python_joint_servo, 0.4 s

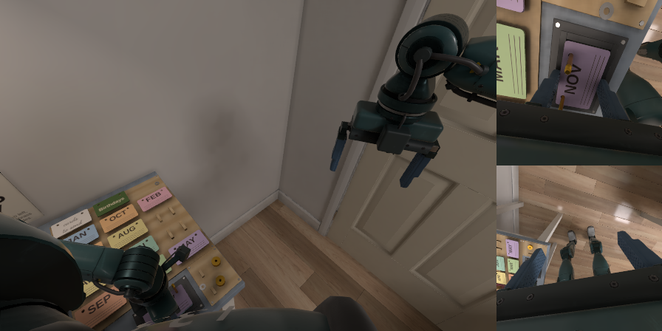R joints 97 25 -86 93 -83 97 -111, 464 -74 335, 0 0 -100, 0 -100 0, 110. L joints 18 70 -76 131 -145 68 41, 199 265 19, 0 0 -100, -48 -88 0, 57. Torso joints 500. Base. Head 20 43. Camera 107 29 628, 69 25 -68, 34 -94 0
right.servo_j([1.687, 0.442, -1.494, 1.629, -1.457, 1.691, -1.943])
right.gripper.move(0.110)
left.servo_j([0.322, 1.230, -1.319, 2.294, -2.531, 1.181, 0.708])
left.gripper.move(0.057)
torso.move(0.500)
base.move(0.000, 0.000, 0.000)
head.move(0.352, 0.751)

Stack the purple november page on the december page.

left.servo_j([0.320, 1.229, -1.319, 2.291, -2.534, 1.179, 0.708])
left.gripper.move(0.072)
head.move(0.349, 0.750)
